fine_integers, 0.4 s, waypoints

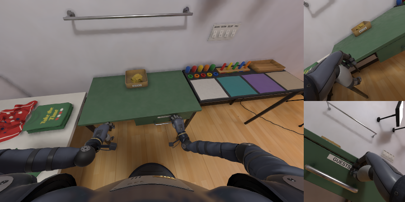R 508 -150 750, 80 29 -52, 52 8 85, 0, tips 15 42 124, 21 52 125, 4 48 124, -12 50 121, -28 53 109. L 350 237 859, 26 -11 -96, -96 -15 -24, 42, tips 15 -18 124, 21 -75 125, 4 -75 125, -13 -76 122, -28 -78 109. Base. Head 0 52. Camera 123 0 1457, 62 0 -79, 0 -100 0
50827,-14972,75001,14552,18584,11262,0,1488,4248,12419,2139,5241,12469,418,4789,12392,-1224,5009,12139,-2773,5296,10916,35014,23740,85934,-22736,19922,-4167,4215,1513,-1811,12421,2103,-7537,12530,391,-7516,12507,-1268,-7560,12170,-2789,-7793,10922,0,0,0,-7,9075

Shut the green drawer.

49758,-15161,75302,14564,18609,11250,0,1492,4719,12282,2122,5240,12415,414,4910,12435,-1240,5185,12184,-2763,5372,10916,35150,23757,85861,-22750,19931,-4150,4204,1499,-1824,12421,2111,-7608,12502,397,-7573,12522,-1238,-7572,12147,-2773,-7763,10946,11,-1,4,12,9067
